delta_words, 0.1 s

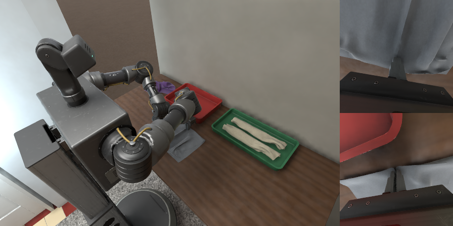R 39 921 819, 0 100 0, 59 0 -80, 4. L -119 920 699, 1 100 0, 59 0 -81, 0. Base. Camera 1755, -6 68 73, 100 9 0

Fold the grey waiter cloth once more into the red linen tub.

R up 2 away 1 tipaway 0 open 2 L up 2 away 1 tipaway 0 B500500500
